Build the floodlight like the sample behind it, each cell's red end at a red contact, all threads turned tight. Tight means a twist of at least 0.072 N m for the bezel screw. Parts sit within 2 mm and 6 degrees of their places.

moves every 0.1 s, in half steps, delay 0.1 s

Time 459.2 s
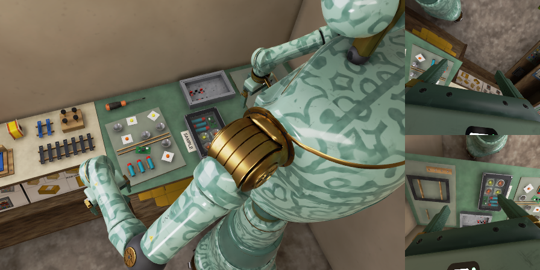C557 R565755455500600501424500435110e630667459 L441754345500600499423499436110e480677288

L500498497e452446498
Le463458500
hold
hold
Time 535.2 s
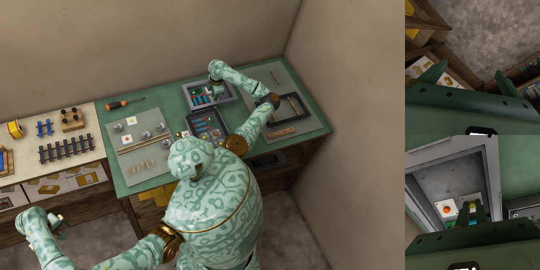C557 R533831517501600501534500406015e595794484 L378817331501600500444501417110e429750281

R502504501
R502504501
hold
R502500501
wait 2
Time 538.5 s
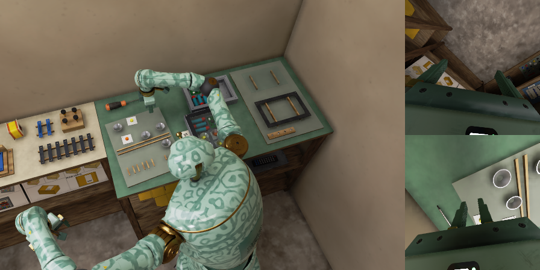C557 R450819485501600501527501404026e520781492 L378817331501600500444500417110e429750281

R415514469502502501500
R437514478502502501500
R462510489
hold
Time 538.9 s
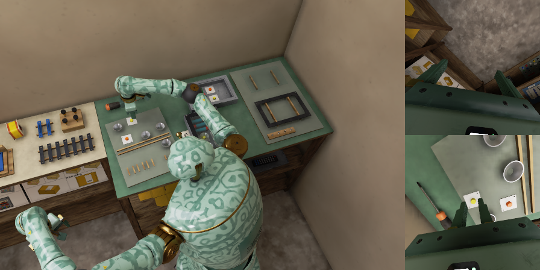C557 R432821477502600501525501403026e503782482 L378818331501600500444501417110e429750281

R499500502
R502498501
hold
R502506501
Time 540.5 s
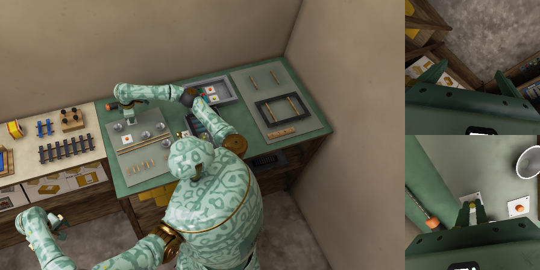C557 R430832478501600501525501403015e502788482 L378818331501600500444501417110e429750281

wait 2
R503472500500500500504
R509444502500502500500
R529428512500510500500
R554430526500522500500
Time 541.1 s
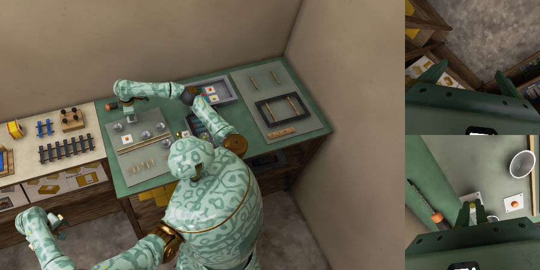C557 R431825478501600502524501403015e502785482 L378818331501600500444501417110e429750281

R587446543500534500500
R612464554500544500500
R625484560498548499500
R627494561498550499500e619502539
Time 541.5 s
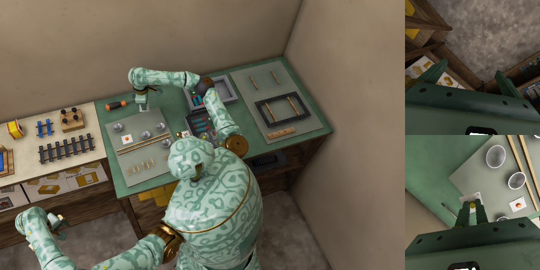C557 R450815488500600502498502400015e518777490 L378818331501600500444501417110e429750281

R625500563498550499500e620508529
R627500564498550499500
R628500563498550499500
R629500561500552497500
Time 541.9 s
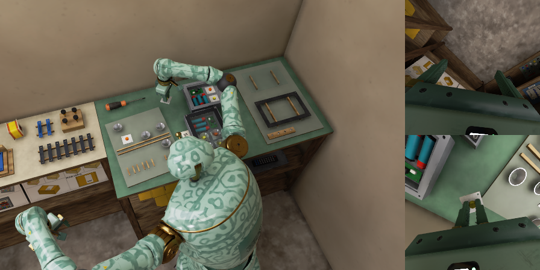C557 R475815502500600502463501407015e543778497 L378818331501600500444501417110e429750281

R627502561500552497500
R625502563500550497500
R627500561498550499500
R628500563500550500500
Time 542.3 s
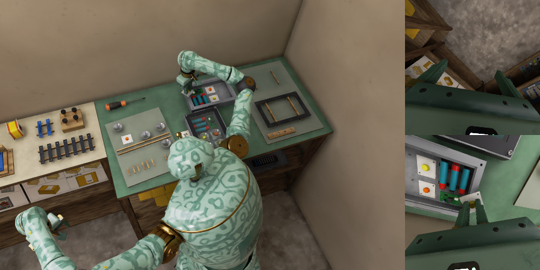C557 R501815515501600501432502426015e565781496 L378817331501600500444501417110e429750281

R627502561501550498500
R624506562501550498500
R615518560500546497500
R603530552500540497500
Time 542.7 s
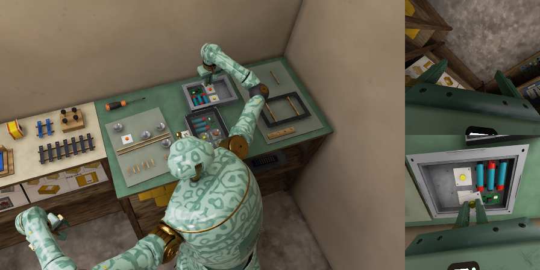C557 R526815528501600501411501455015e581787492 L378817331501600500444501417110e429750281

R578534538501530498500
R553528524501520498500
R528516514501512498500
R512506505
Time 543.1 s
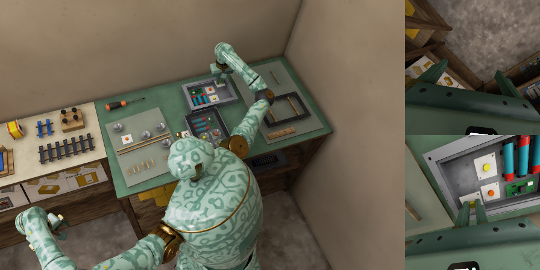C557 R540822536502600501404502473015e589792488 L378817331501600500444501417110e429750281

hold
hold
hold
R500504500
R502508501
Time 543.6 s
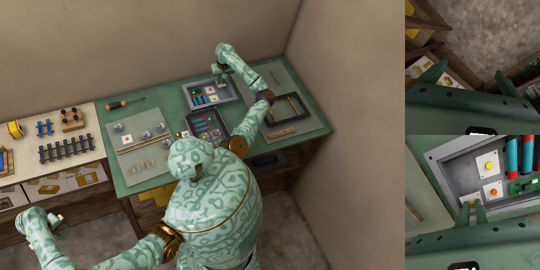C557 R541822536502600501403502474015e589792488 L378817331501600500444501417110e429750281

R503510500
R503510500
R503510500
R503512500
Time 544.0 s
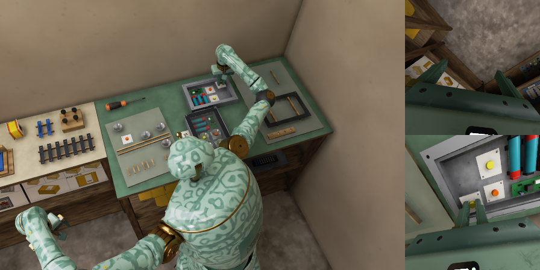C557 R541825536502600501404502474015e590793488 L378817331501600500444501417110e429750281

R501512498
R500510500
R500510500
R501510498
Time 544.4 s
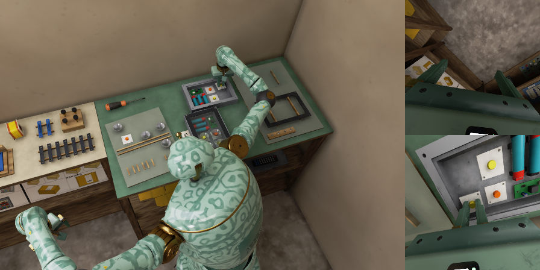C557 R541827536502600501404502474015e590793487 L378817331501600500444501417110e429750281

R501510498
R500510500
R500510500
R501510498
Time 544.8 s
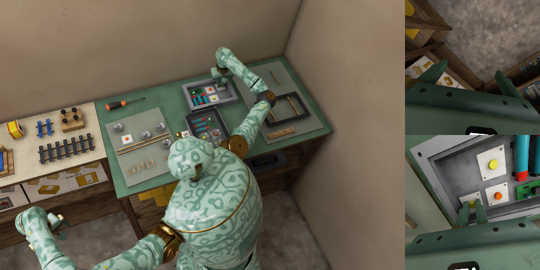C557 R541830536502600501404502474015e591794487 L378817331501600500444501417110e429750281

R503510500
R501510498
hold
R500500500
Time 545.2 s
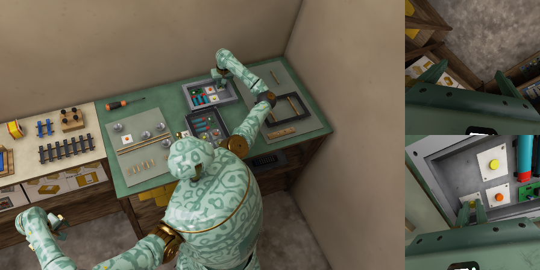C557 R541831536502600501404502474015e591794487 L378817331501600500444501417110e429750281

hold
hold
R501500498
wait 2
R501500498500500500510
R501500498500500500505
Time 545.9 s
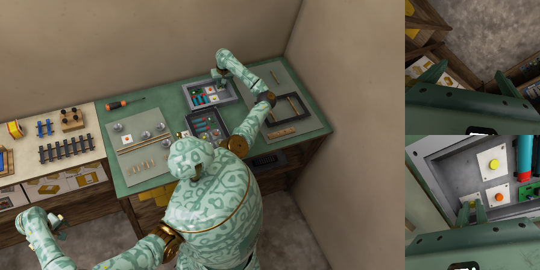C557 R541831536502600501404502474015e591794487 L378817331501600500444501417110e429750281

hold
R503484500
R503460500
R494446495500498500500
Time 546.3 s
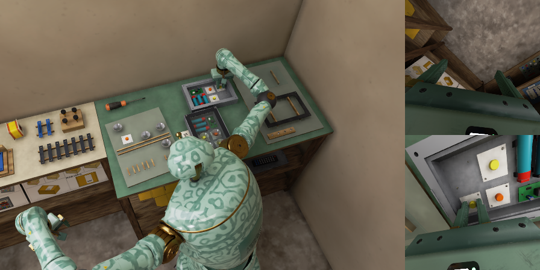C557 R541830536502600501403502474020e591794487 L378817331501600500444501417110e429750281

R484450488500498500506
R461462472500494500500
R434472451500490500500
R413482436498488499500
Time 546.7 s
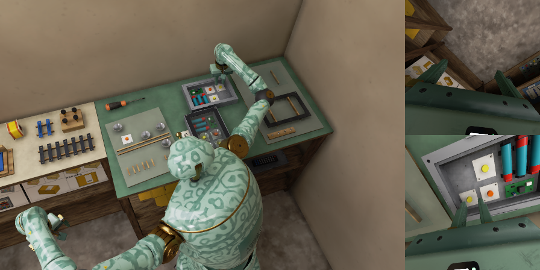C557 R537821533501600501404502472026e588792488 L378817331501600500444501417110e429750281

R401492425497488500500
R395498423499486502500
R392498420499486502500
R392498420499486502500e435468523
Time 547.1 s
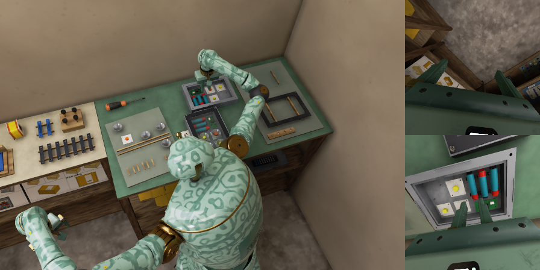C557 R518818518502600501407502463026e581788492 L378817331501600500444501417110e429750281

R392498420499486502500e429466521
R393498421499484502500e419466517
R392500420499484502500
R392498420499486502500
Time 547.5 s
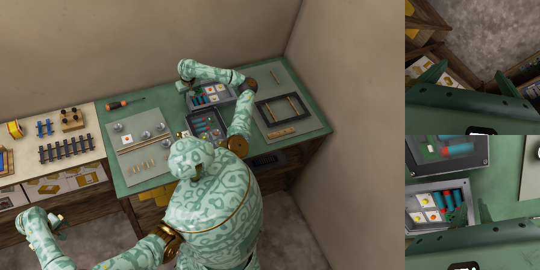C557 R496818502502600501411502454026e565781496 L378818331501600500444501417110e429750281

R392498420499486502500
R391500422500486503500
R391500422500486503500
R392498420500484503500
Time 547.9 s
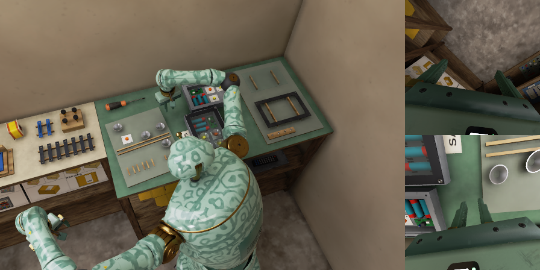C557 R473818485502600501417502445026e544776497 L378817331501600500444500417110e429750281

R392498420499484502500
R392500420499486502500
R391500422500486503500
R398504425500486503500
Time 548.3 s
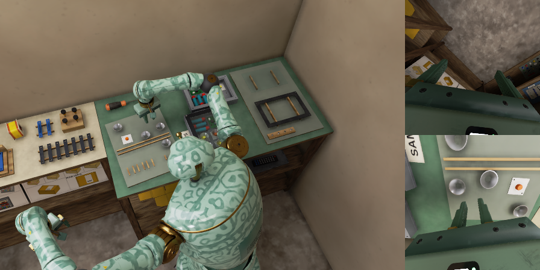C557 R451818468502600501423502436026e519772490 L378817331501600500444500417110e429750281

R406512432500486503500
R424516445500490503500e421520451
R443514459500492503500
R467510477
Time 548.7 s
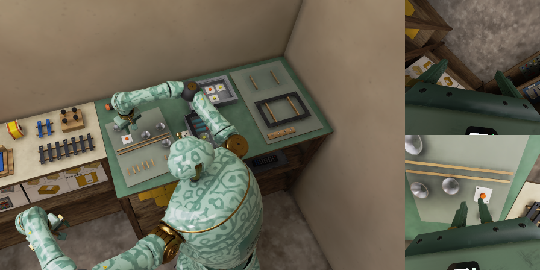C557 R433820454501600501429502429026e500773478 L378818331501600500444501417110e429750281

R487504491
hold
hold
R500498500
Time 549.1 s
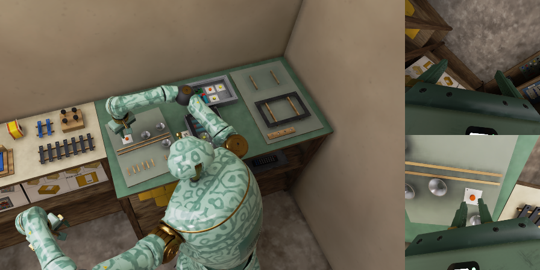C557 R428822451501600501431501428026e496775475 L378817331501600500444501417110e429750281

hold
R501502498
R500516500
R500532503
R500540503
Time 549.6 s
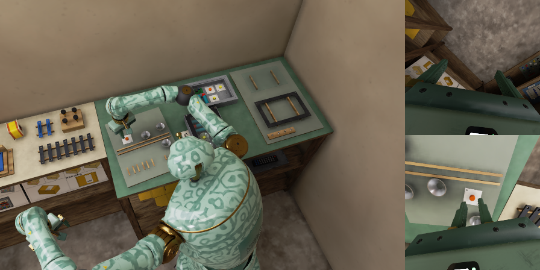C557 R428823450500600501431501428026e496776475 L378817331501600500444501417110e429750281

R502540501
R502530501
R502518501
R500506500
